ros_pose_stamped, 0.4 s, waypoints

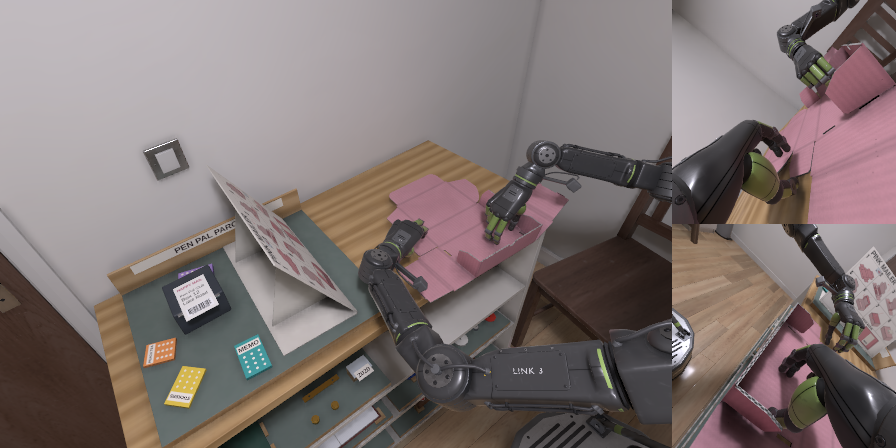R 516 -44 18, 6 2 -100, -7 100 1, 54, tips 15 12 124, 24 81 126, 6 82 125, -10 40 66, -21 39 59. L 619 172 30, 39 -47 -79, -20 80 -57, 38, tips 14 -21 125, 23 -74 125, 6 -74 125, -10 -40 66, -22 -39 59. Base. Camera 29 669 785, 68 -32 -66, -51 -85 -12
right_pose: {position: {x: 0.5158, y: -0.0436, z: 0.0178}, orientation: {x: -0.036, y: 0.999, z: 0.007, w: 0.032}}
right_gripper: {position: 0.0539}
right_thumb: {thumb_x: 0.0153, thumb_y: 0.0123, thumb_z: 0.1243}
right_index: {index_x: 0.0237, index_y: 0.0808, index_z: 0.1257}
right_middle: {middle_x: 0.0059, middle_y: 0.0815, middle_z: 0.1255}
right_ring: {ring_x: -0.0097, ring_y: 0.0402, ring_z: 0.0662}
right_little: {little_x: -0.0211, little_y: 0.0391, little_z: 0.0593}
left_pose: {position: {x: 0.6194, y: 0.1721, z: 0.0296}, orientation: {x: -0.154, y: 0.934, z: -0.278, w: 0.164}}
left_gripper: {position: 0.0382}
left_thumb: {thumb_x: 0.0145, thumb_y: -0.0208, thumb_z: 0.1247}
left_index: {index_x: 0.0234, index_y: -0.0737, index_z: 0.1252}
left_middle: {middle_x: 0.0060, middle_y: -0.0743, middle_z: 0.1251}
left_ring: {ring_x: -0.0098, ring_y: -0.0401, ring_z: 0.0659}
left_little: {little_x: -0.0215, little_y: -0.0395, little_z: 0.0592}
base: {forward: 0.0000, left: 0.0000, turn_left: 0.000}

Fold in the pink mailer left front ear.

right_pose: {position: {x: 0.5148, y: -0.0447, z: 0.0053}, orientation: {x: -0.036, y: 0.999, z: 0.000, w: 0.030}}
right_gripper: {position: 0.0601}
right_thumb: {thumb_x: 0.0151, thumb_y: 0.0102, thumb_z: 0.1246}
right_index: {index_x: 0.0240, index_y: 0.0890, index_z: 0.1256}
right_ring: {ring_x: -0.0098, ring_y: 0.0409, ring_z: 0.0653}
right_little: {little_x: -0.0216, little_y: 0.0392, little_z: 0.0588}
left_pose: {position: {x: 0.6214, y: 0.1619, z: 0.0291}, orientation: {x: -0.150, y: 0.935, z: -0.279, w: 0.163}}
left_gripper: {position: 0.0400}
left_thumb: {thumb_x: 0.0151, thumb_y: -0.0193, thumb_z: 0.1243}
left_index: {index_x: 0.0234, index_y: -0.0738, index_z: 0.1252}
left_middle: {middle_x: 0.0060, middle_y: -0.0744, middle_z: 0.1252}
left_ring: {ring_x: -0.0098, ring_y: -0.0403, ring_z: 0.0656}
left_little: {little_x: -0.0212, little_y: -0.0396, little_z: 0.0589}
base: {forward: -0.0001, left: 0.0001, turn_left: 0.000}
